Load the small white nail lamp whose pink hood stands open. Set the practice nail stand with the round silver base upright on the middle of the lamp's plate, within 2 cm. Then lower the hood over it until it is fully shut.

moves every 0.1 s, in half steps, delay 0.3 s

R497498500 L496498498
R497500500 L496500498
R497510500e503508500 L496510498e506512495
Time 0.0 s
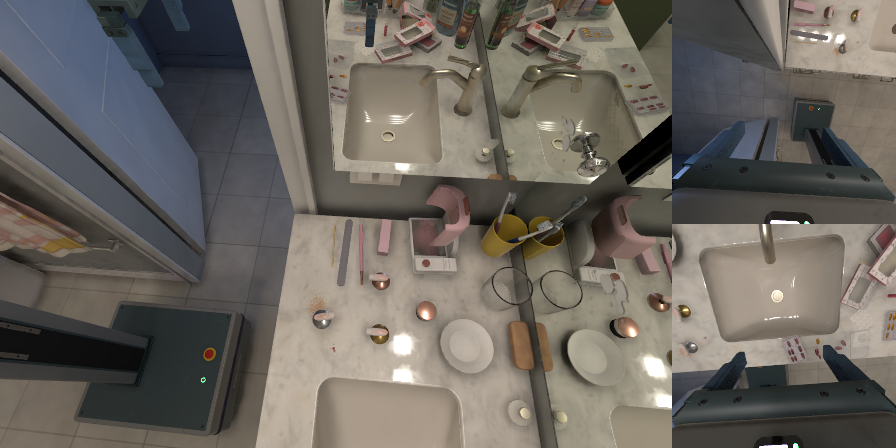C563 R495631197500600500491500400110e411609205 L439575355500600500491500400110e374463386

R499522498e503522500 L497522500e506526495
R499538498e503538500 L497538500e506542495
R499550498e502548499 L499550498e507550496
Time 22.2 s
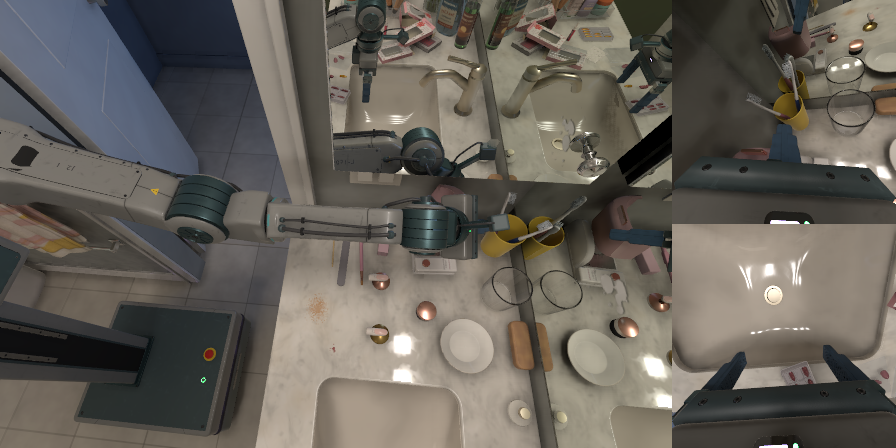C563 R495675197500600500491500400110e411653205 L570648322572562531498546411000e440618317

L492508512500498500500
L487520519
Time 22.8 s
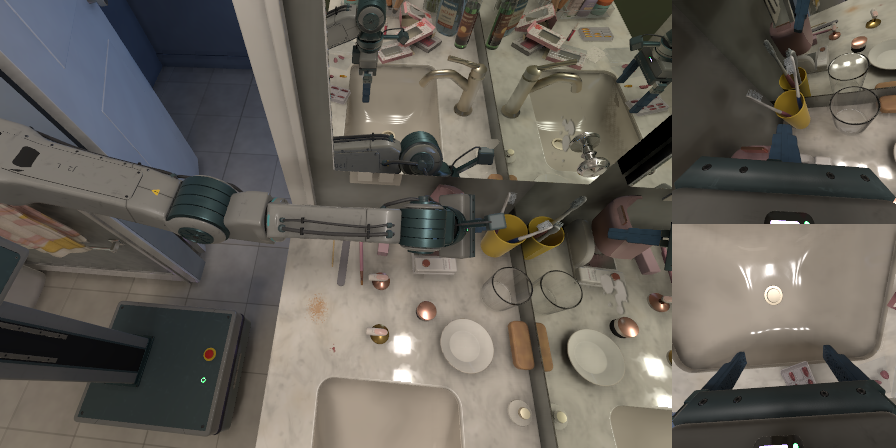C563 R495675197500600500491500400110e411653205 L569650323572562532499546411000e440620318

L423532504488484505500
L430544503488482505500
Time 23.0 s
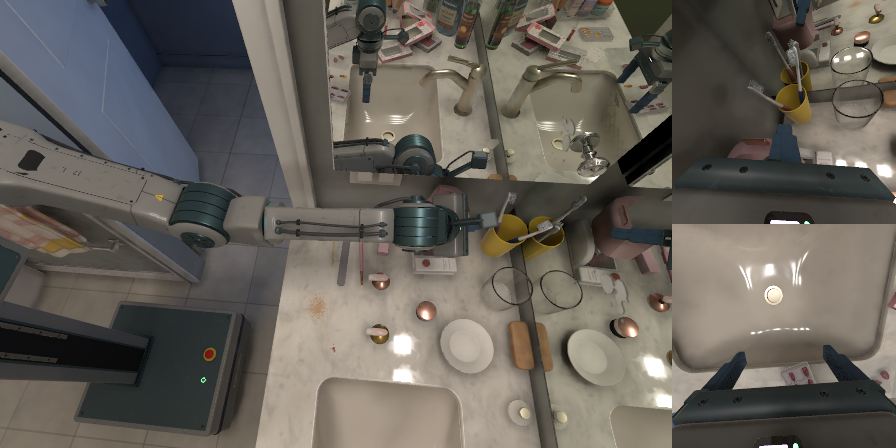C563 R495675197500600500491500400110e411653205 L566651324571563532500545411000e438625318

L440558503488480507500
L452564501487480506500
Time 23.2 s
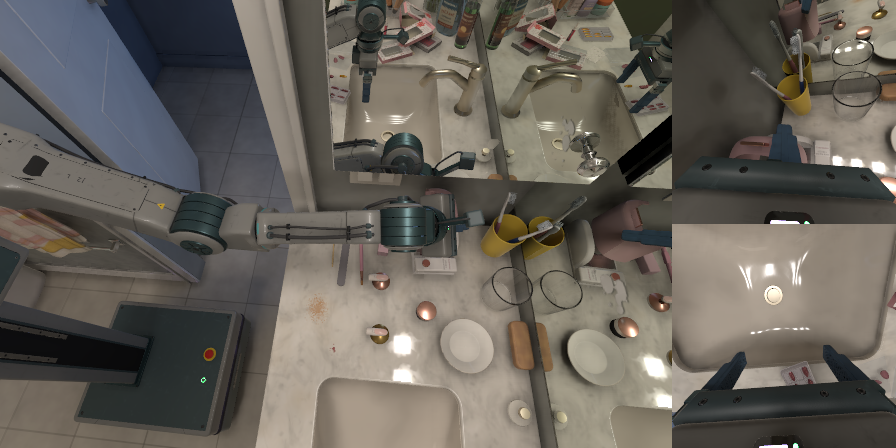C563 R495674197500600500491500400110e411653205 L559652325569565533504542409000e434633318

L464564501488482505500
L474554500490486503500
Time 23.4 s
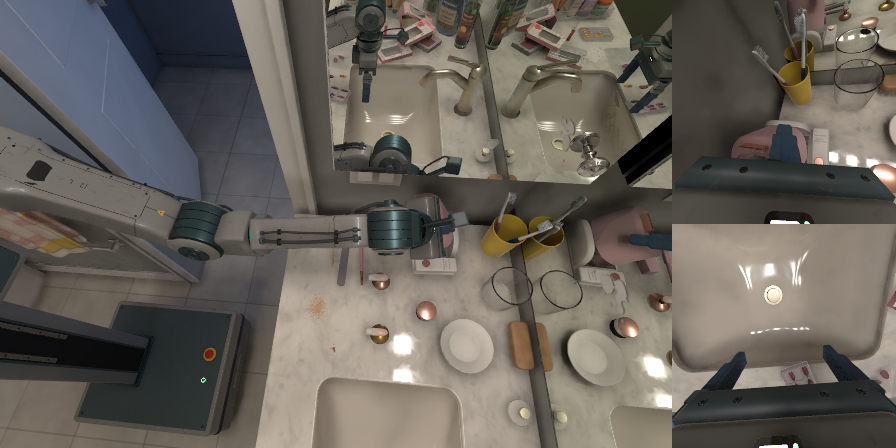C563 R495674197500600500491500400110e411653205 L554656325566567534508539408000e430640318

L483542501493488504500
L490530500494490502500
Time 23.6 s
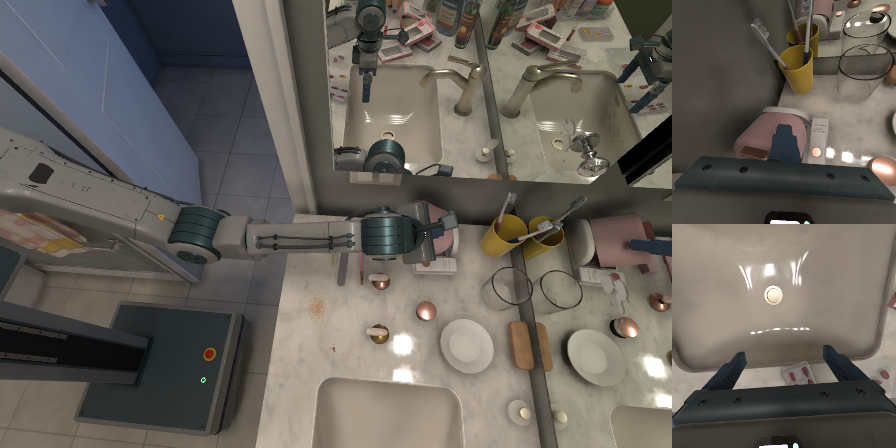C563 R495675197500600500491500400110e411653205 L550662325563569535512536407000e428644317

L494518499497494503500
L497508500
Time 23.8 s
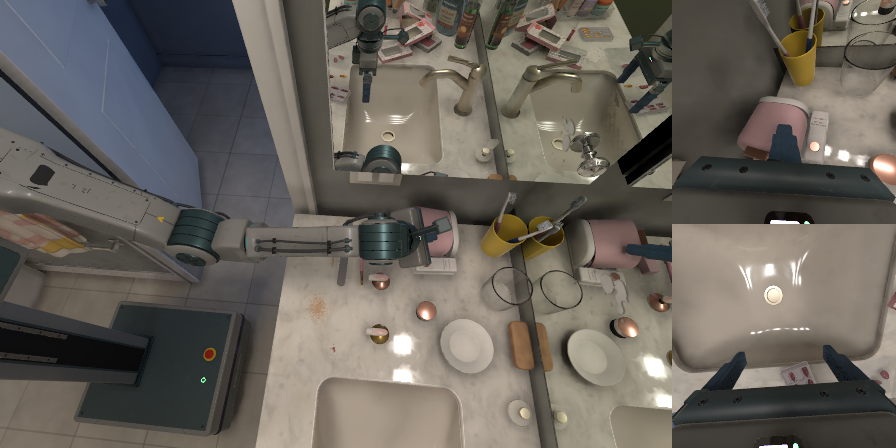C563 R495675197500600500491500400110e411653205 L548667325561571536516533407000e426646317

L497502500
hold
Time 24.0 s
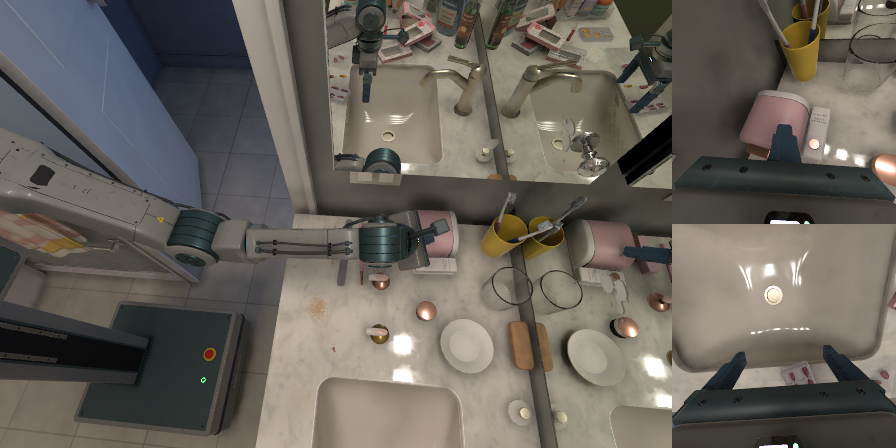C563 R495675197500600500491500400110e411653205 L548670325559572536518532407000e426646317

L496502501
L497504503
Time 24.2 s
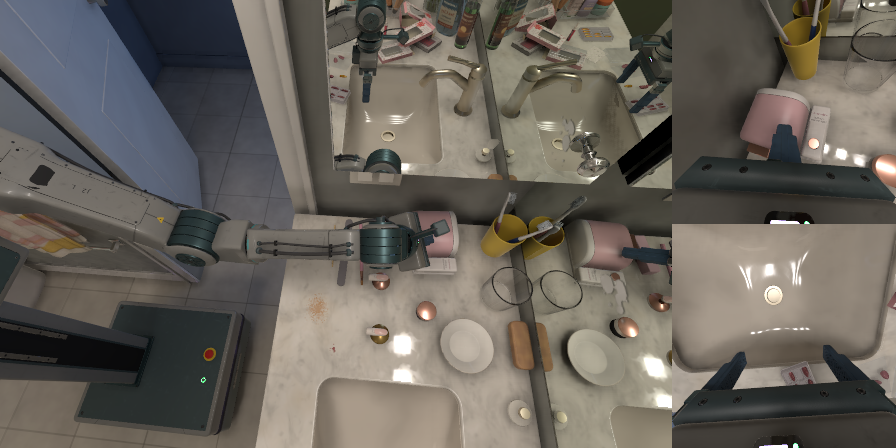C563 R495675197500600500491500400110e411653205 L548670325559572537519532407000e426646317

hold
L498506501
hold
L498508501
L498510501
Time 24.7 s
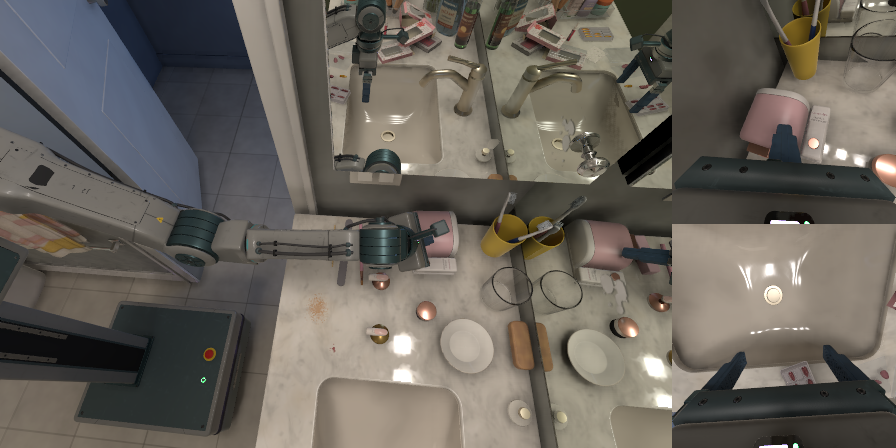C563 R495674197500600500491500400110e411653205 L548670325559572536519532407000e426646317

hold
hold
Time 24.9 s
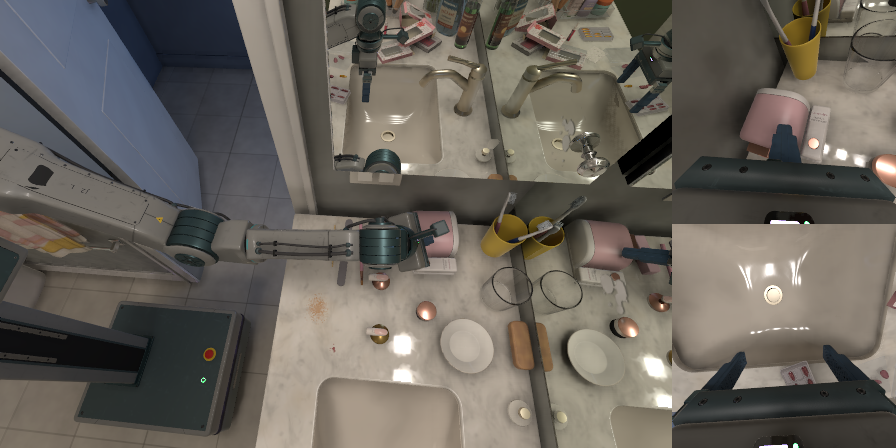C563 R495674197500600500491500400110e411653205 L548670325559572537519532407000e426646317

L490486498
L482460491498500501540
L462432479498500501540
L446414469500500500540
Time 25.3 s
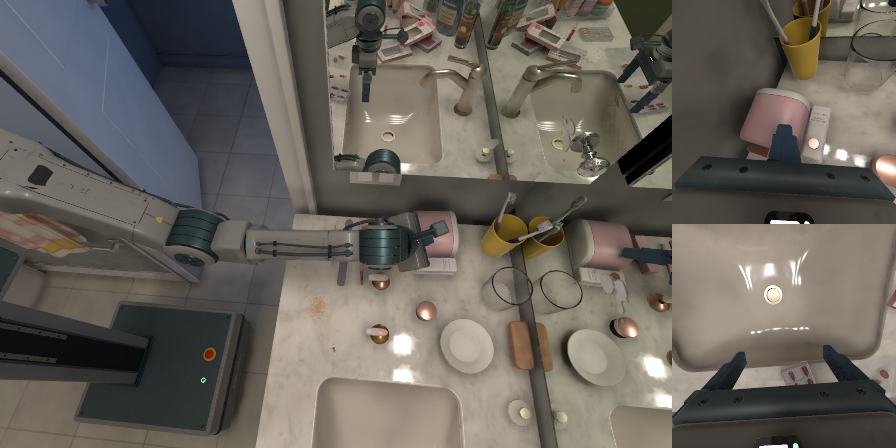C563 R495674197500600500491500400110e411653205 L548670325559572537519532407000e426646317

L438424466500500500540
L447444471500500500540
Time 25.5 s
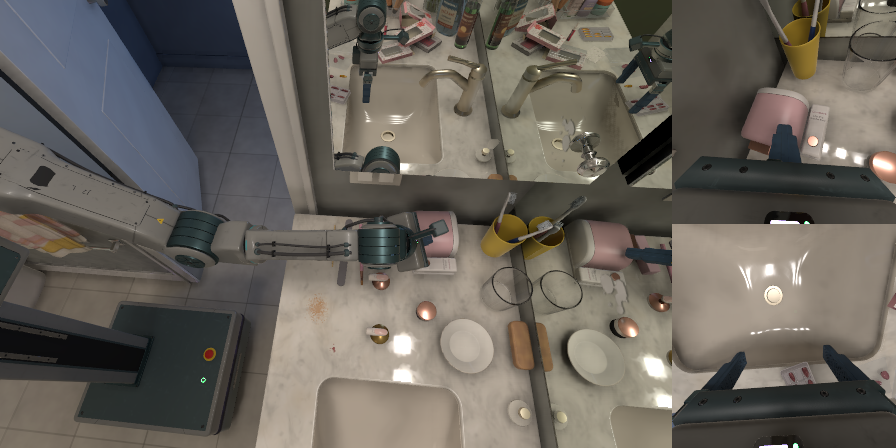C563 R495675197500600500491500400110e411653205 L546668324559572536519532407000e426647317

L469470481500500500536
L486486493
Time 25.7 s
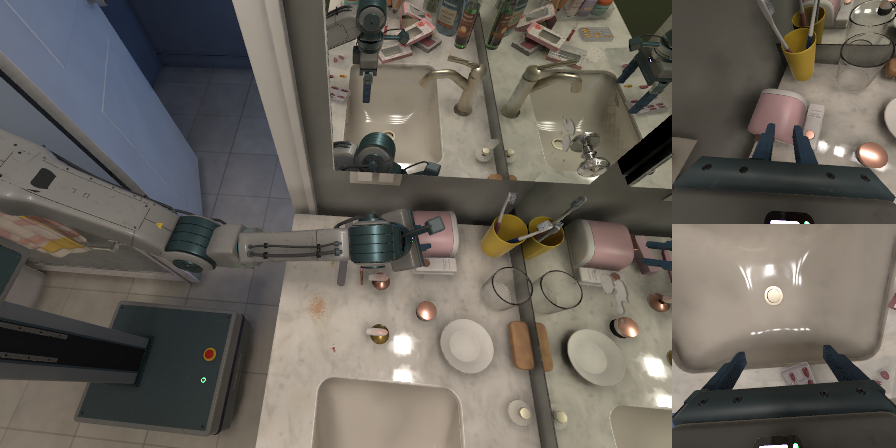C563 R495674197500600500491500400110e411653205 L540659321559572536518532407044e423649313

hold
hold
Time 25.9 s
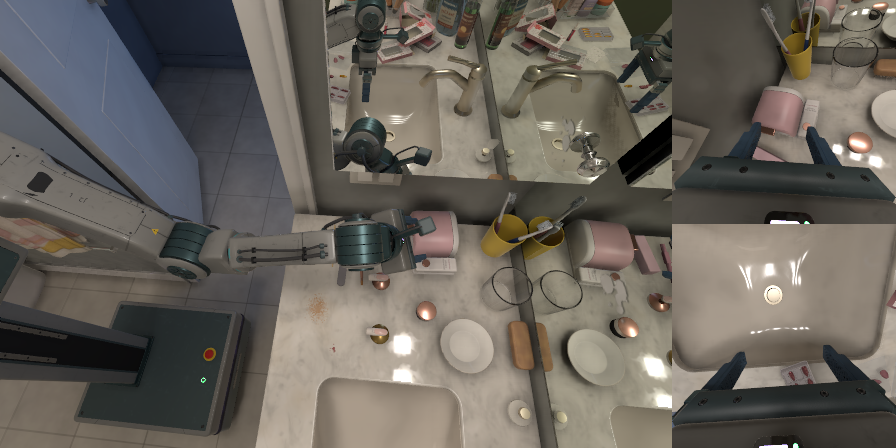C563 R495674197500600500491500400110e411653205 L537656319559572536518531407075e422650312

hold
hold
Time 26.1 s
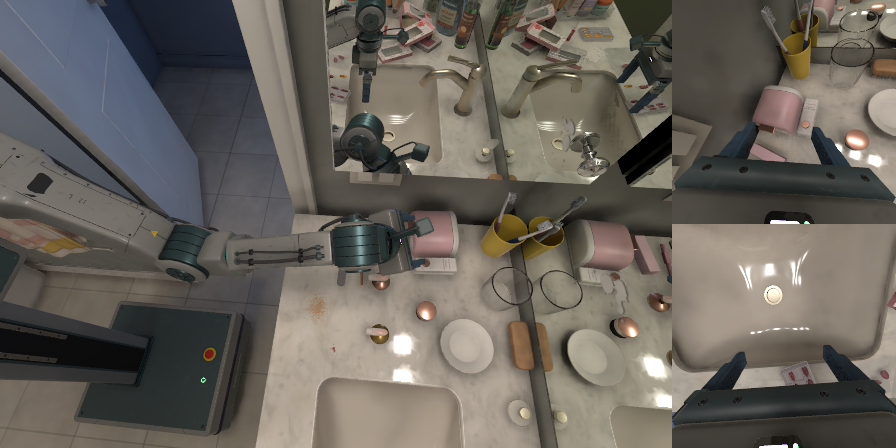C563 R495675197500600500491500400110e411653205 L537656318559572536518532407080e421651311

hold
hold
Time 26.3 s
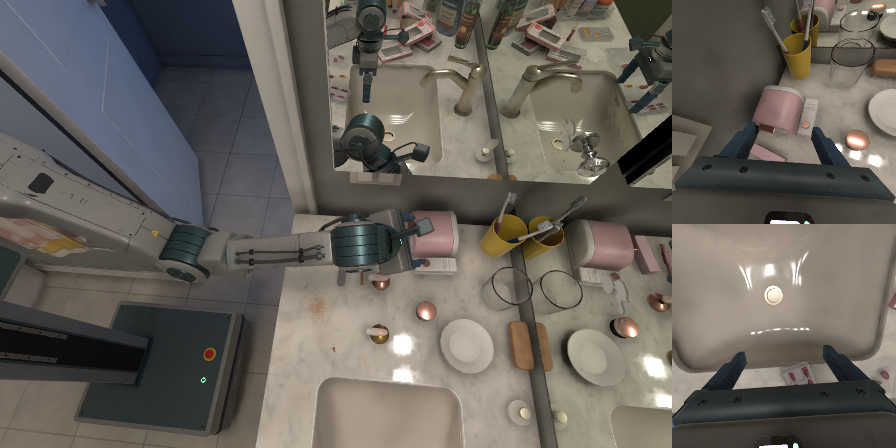C563 R495675197500600500491500400110e411653205 L537656318559572536518532407080e421651311

hold
hold
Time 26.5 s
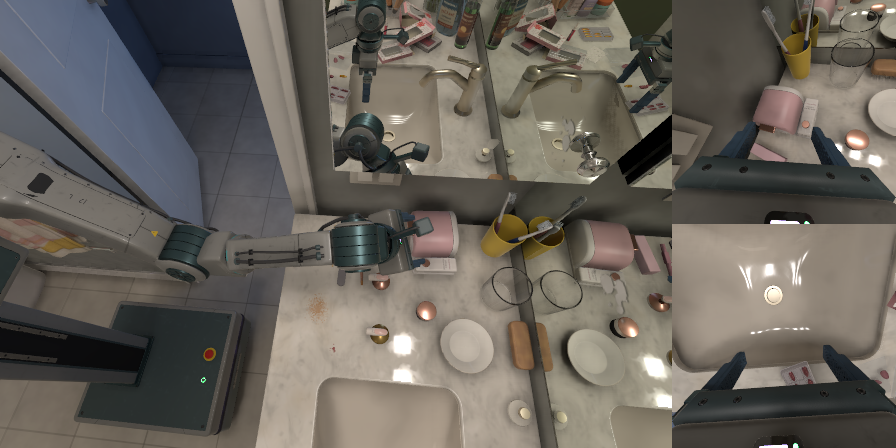C563 R495674197500600500491500400110e411653205 L536655318559572536518532407080e421651311

hold
hold
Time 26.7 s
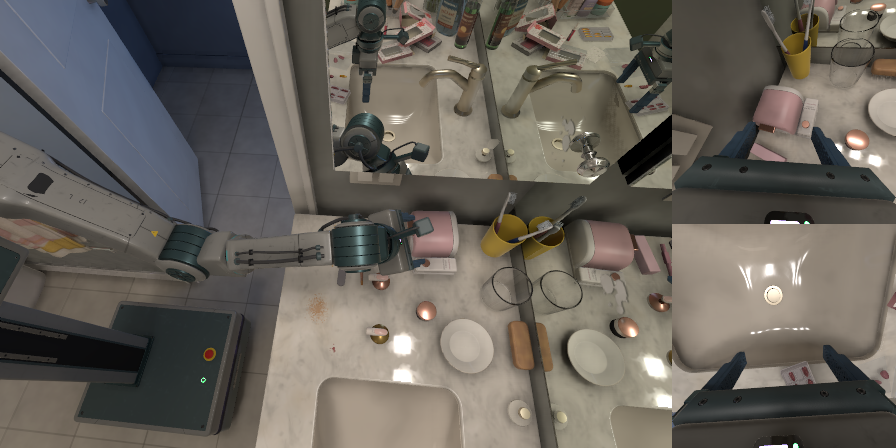C563 R495675197500600500491500400110e411653205 L536656318559572536518532407080e421651311

hold
hold
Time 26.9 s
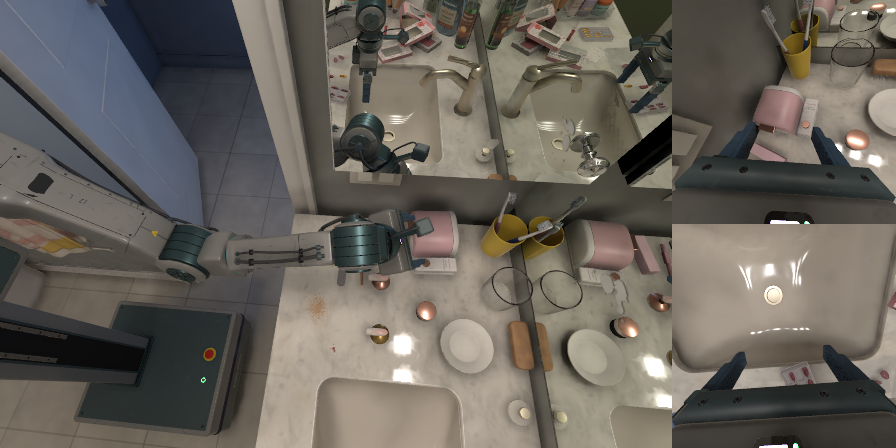C563 R495675197500600500491500400110e411653205 L537656318559572536518532407080e421651311

hold
hold
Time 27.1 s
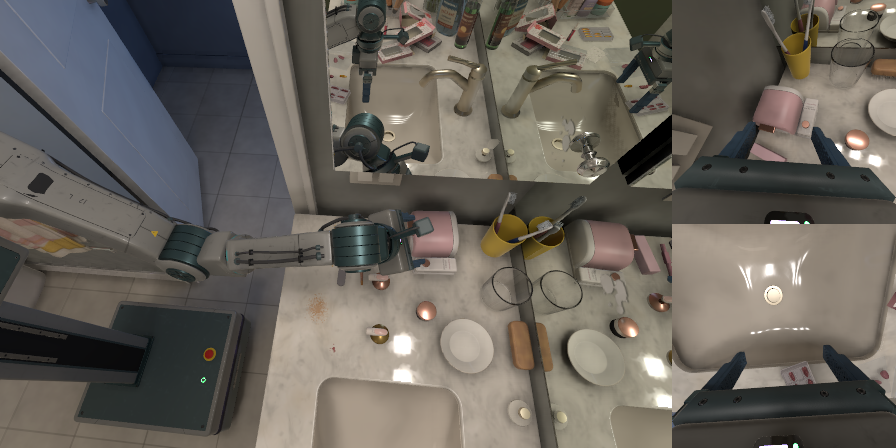C563 R495675197500600500491500400110e411653205 L536655318559572536518532407080e421651311

done
